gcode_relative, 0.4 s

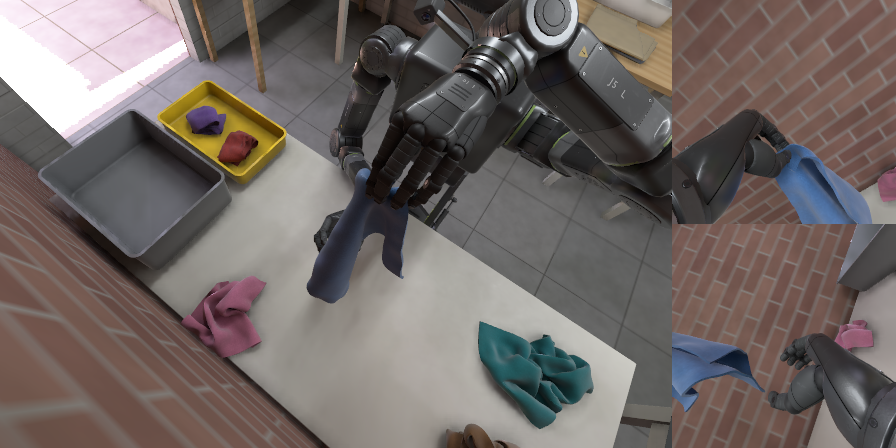R 475 -12 225, 73 56 40, 61 -79 0, 52, tips 15 15 124, 21 82 126, 4 83 125, -12 82 121, -26 82 111. L 519 34 581, 56 -6 -82, -82 8 -57, 0, tips 14 -44 122, 16 -60 126, 4 -58 126, -13 -53 122, -27 -52 109. Base. Camera 721 93 892, -38 -20 -90, -59 80 7

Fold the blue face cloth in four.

T1 G91 G1 X10.3 Y12.5 Z5.1 A0.5 B-0.7 C-1.7 S50.2
T1 M100 (thumb) -0.9 -9.2 1.2
T1 M100 (index) -0.1 0.5 0.0
T1 M100 (middle) 0.0 -2.8 -0.5
T1 M100 (ring) 0.0 -1.0 0.0
T1 M100 (little) -0.4 -0.5 -0.4
T2 G91 G1 X-0.2 Y0.2 Z0.1 A0.0 B0.0 C0.0 S0.0
